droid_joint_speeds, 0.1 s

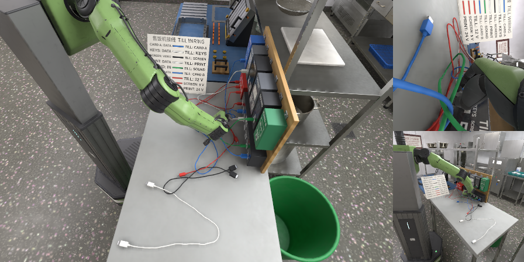R joints -41 63 64 39 0, 290 -585 867, 57 -36 -74, 58 82 5, 5, tips 15 31 124, 16 60 125, 6 44 74, -10 40 66. Torso joints 819. Base. Camera -312 -809 1628, 50 34 -79, 58 -81 2

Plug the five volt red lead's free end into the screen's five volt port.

[-0.18, 0.20, 0.08, 0.41, -0.08, 0.86, 0.001, -0.028, 0.000, 0.000, 0.025, 0.000, 0.000, 0.000, 0.000, 0.000, 0.000, 0.000, 0.000, 0.000, 0.000, 0.00]
